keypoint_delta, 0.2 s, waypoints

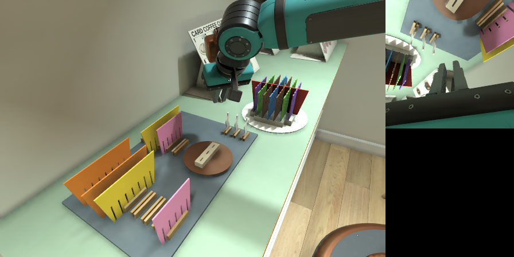R 58 297 570, -13 86 49, -96 0 -27, 14. Camera 462, -3 57 82, 100 5 0

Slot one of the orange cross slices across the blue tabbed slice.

R384501423541499493539499516
